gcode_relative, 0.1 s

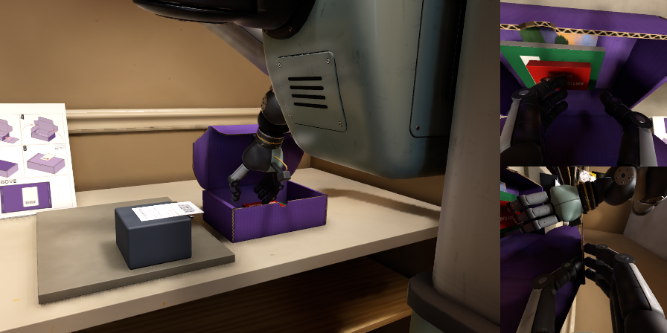R 578 -167 223, -8 100 1, -22 -3 98, 0, tips 0 -10 144, 23 9 147, 0 8 147, -23 7 146. L 533 -32 73, 42 8 -90, -8 100 5, 50, tips 0 34 145, 23 -32 146, 0 -33 146, -23 -33 147. Base. Camera -266 335 321, 89 -41 -20, -41 -91 2

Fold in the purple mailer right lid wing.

T1 G91 G1 X1.0 Y-13.2 Z0.1
T1 M100 (thumb) 0.0 -1.1 -0.4
T1 M100 (ring) 0.0 1.1 -0.4
T2 G91 G1 X0.0 Y0.0 Z0.0 A0.0 B0.0 C0.0 S49.2
T2 M100 (index) 0.0 -1.1 -0.1
